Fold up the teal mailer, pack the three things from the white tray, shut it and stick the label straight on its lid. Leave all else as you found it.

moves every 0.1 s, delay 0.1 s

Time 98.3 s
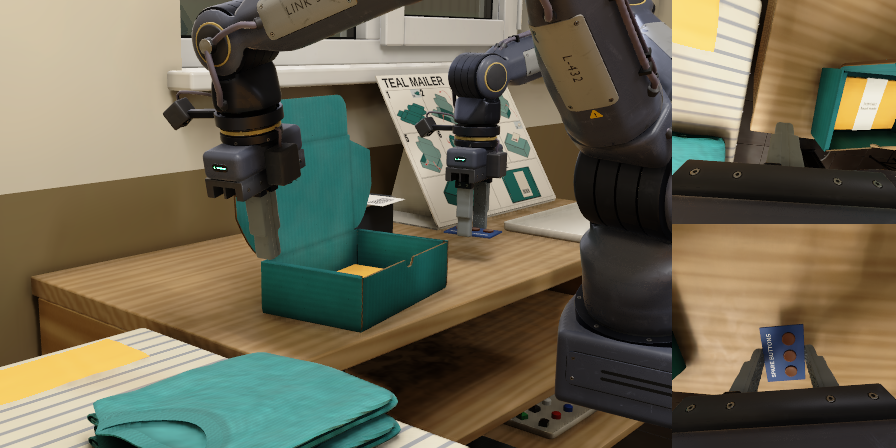C512 R554571576500600500552500585049e618494617 L484559479511598518552479583000e537477423

hold
hold
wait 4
R502500501
hold
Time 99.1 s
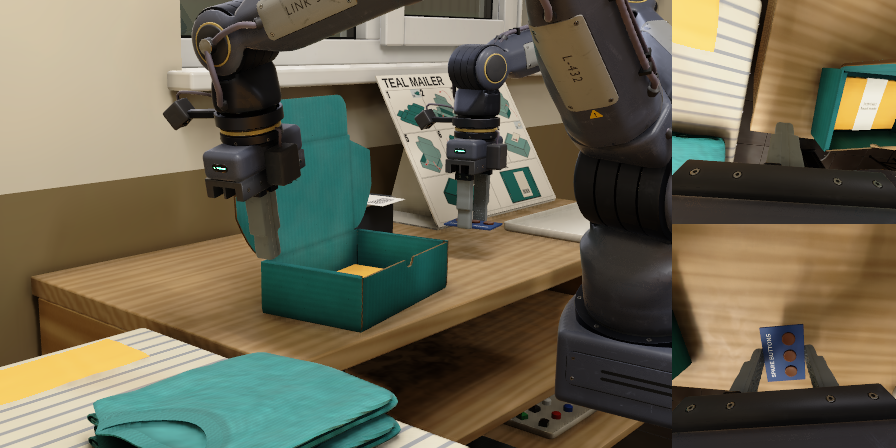C512 R554570576500600500552500585049e619493616 L484559479511598518552479583000e536477423

hold
hold
R489481483
R477464464e470489482
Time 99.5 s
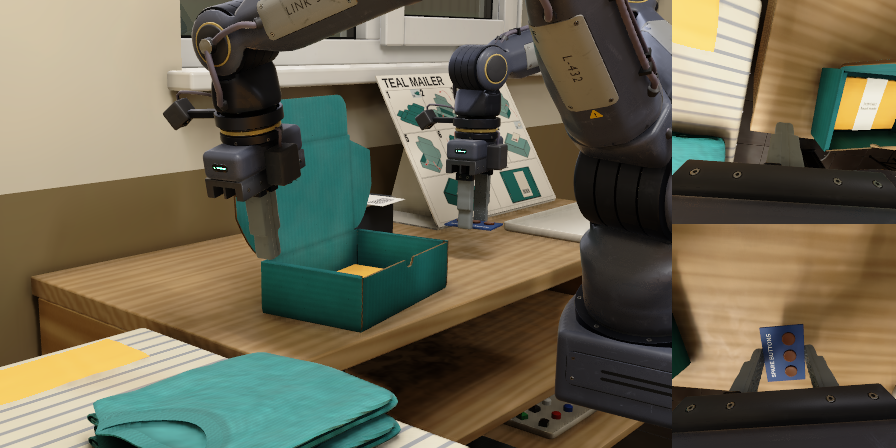C512 R554570577500600500552500585049e619493616 L484559479511598518552479583000e536477423

R466464450e455492475
R462477445500501500500e447499470
R459488444e444504465
R459495444e445508461
